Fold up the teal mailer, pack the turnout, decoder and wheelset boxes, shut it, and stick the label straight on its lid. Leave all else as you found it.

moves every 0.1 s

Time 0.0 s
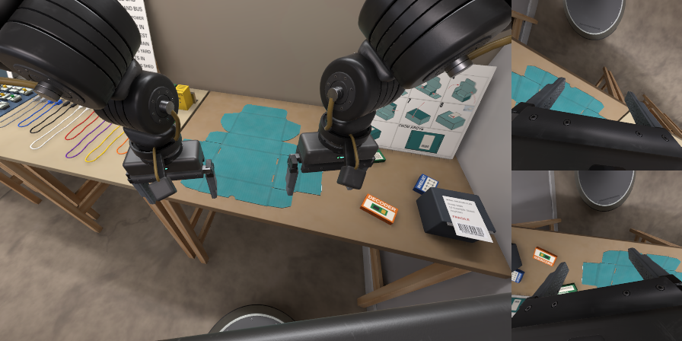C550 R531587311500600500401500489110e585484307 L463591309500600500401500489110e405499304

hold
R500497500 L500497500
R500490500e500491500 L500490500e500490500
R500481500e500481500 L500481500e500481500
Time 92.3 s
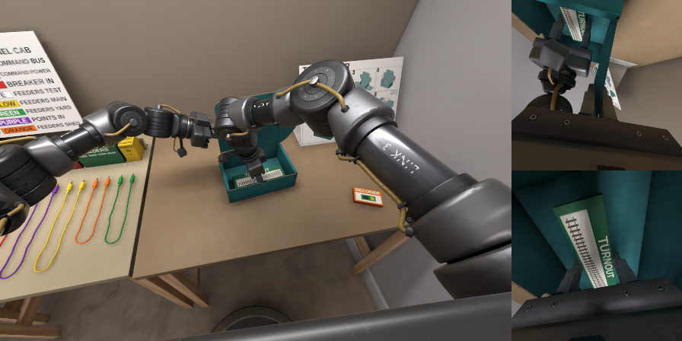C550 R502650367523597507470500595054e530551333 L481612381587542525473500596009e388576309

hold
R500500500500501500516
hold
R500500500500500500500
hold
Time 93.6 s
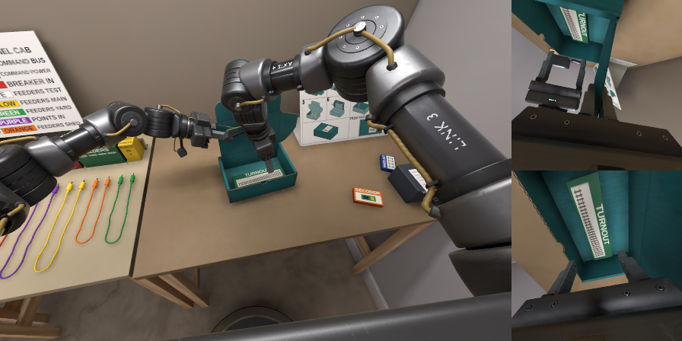C550 R508629367522597508471499596075e541534335 L481612381587542525473499596009e388576309

R554494503498506504500
R556497504499506504504
R555499503499506504500
R555499503499506504503
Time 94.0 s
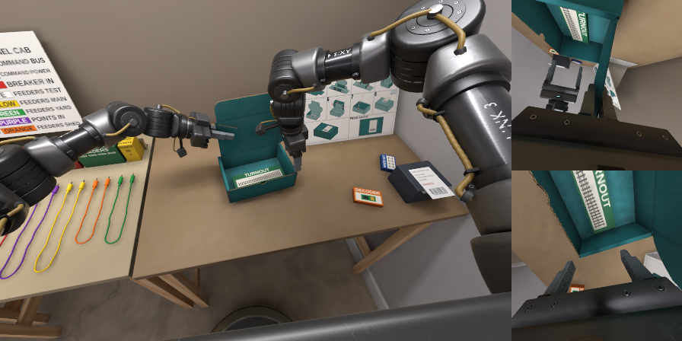C550 R532627368517599504480499598087e564531337 L481612381587542525473500596009e387576309

R555500503498506504500
R556499503499506504504
R556499503499505503500
R555499502499505504504e547496487
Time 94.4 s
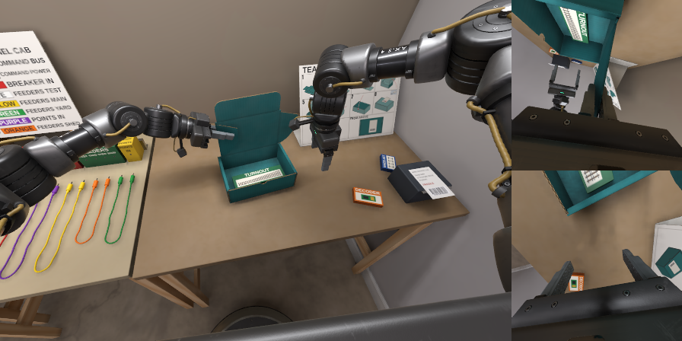C550 R554626370512599502487500599095e586530334 L481612381587542525473500596009e387576309

R554499498499507505500e550497483
R553498492500509506500
R549497482500511507500
R545497472500511508500
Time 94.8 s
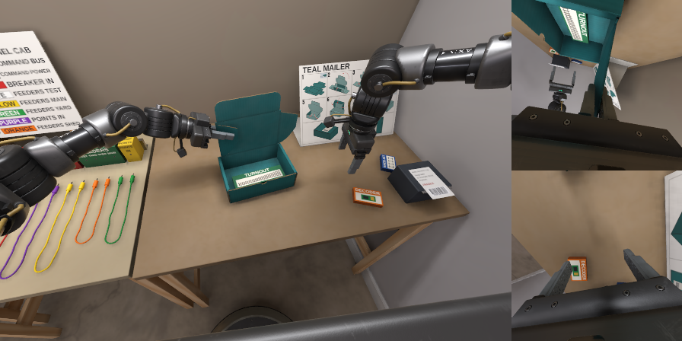C550 R574626365503600501500499600094e607530326 L481612381587542525473500596009e387576309

R541496465500512508500
R538497463500513509500
R534502465500513509500
R529510470500512508500
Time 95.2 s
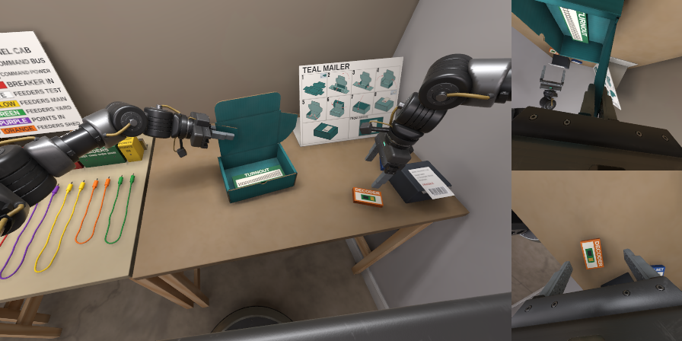C550 R587625353492600502515499599094e630533309 L481612381587542525473499596009e387576309

R519528480500507505500e528526475
R510541490500503502500
R504534496
hold
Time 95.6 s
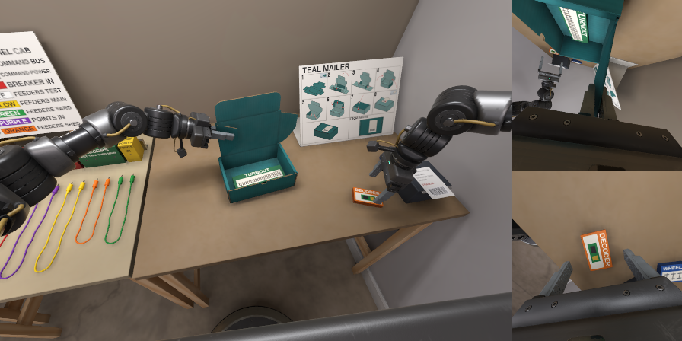C550 R593638347488599503522500598094e637543303 L481612381587542525473500596009e387576309

hold
hold
hold
R500514501
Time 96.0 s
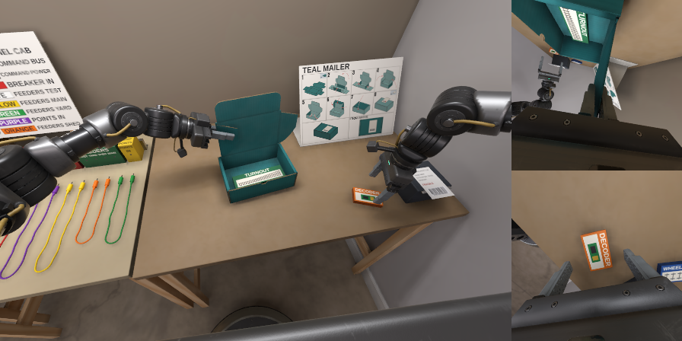C550 R593637347488599503522500598094e637543303 L481612381587542525473499596009e387576309

R501527501
R501536499
R501533500
R500522500
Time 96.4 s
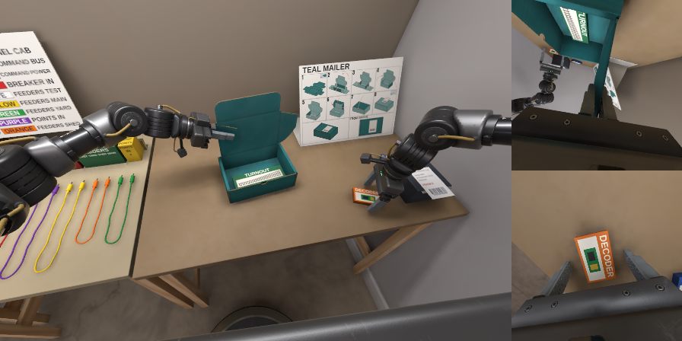C550 R593649347488599502522500598094e636549305 L481612381587542525473500596009e387576309

hold
hold
R500500500500500500460
R500500500500500500460
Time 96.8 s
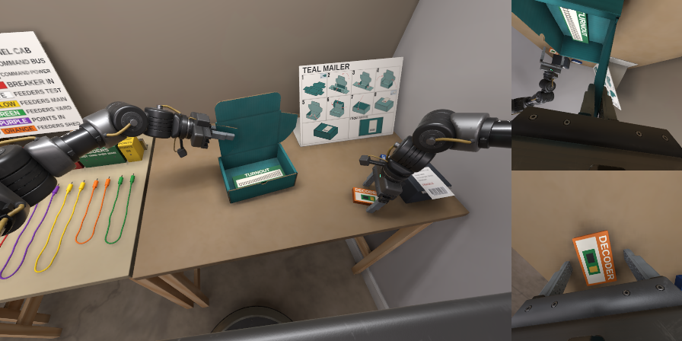C550 R593652347488599503522500598094e636550306 L481612381587542525473500596009e388576309

R500500500500500500460
R500500500500500500460
R500500500500500500460
R500500500500500500460
